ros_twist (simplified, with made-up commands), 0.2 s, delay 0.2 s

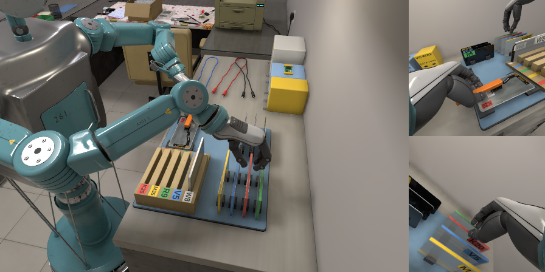R 711 -69 112, 18 2 -98, 98 10 18, 13, tips 15 33 124, 21 61 126, 4 61 125. L 476 158 41, 10 -51 -86, -99 -10 -5, 10, tips 17 -36 122, 23 -62 124, 5 -61 123. Base. Camera 751 -537 586, -24 72 -65, 95 31 0

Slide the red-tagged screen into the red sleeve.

right_twist: {linear: {x: -0.001, y: 0.002, z: 0.001}, angular: {x: 0.00, y: 0.00, z: 0.00}}
right_gripper: {position: 0.014}
right_thumb: {thumb_x: 0.000, thumb_y: 0.000, thumb_z: 0.000}
right_index: {index_x: 0.000, index_y: 0.000, index_z: 0.000}
right_middle: {middle_x: 0.000, middle_y: 0.000, middle_z: 0.000}
left_twist: {linear: {x: 0.020, y: -0.114, z: 0.002}, angular: {x: 0.00, y: 0.00, z: 0.00}}
left_gripper: {position: 0.000}
left_thumb: {thumb_x: 0.000, thumb_y: 0.000, thumb_z: 0.000}
left_index: {index_x: 0.000, index_y: 0.000, index_z: 0.000}
left_middle: {middle_x: 0.000, middle_y: 0.000, middle_z: 0.000}
cmd_vel: {linear: {x: 0.000, y: 0.000}, angular: {z: 0.00}}
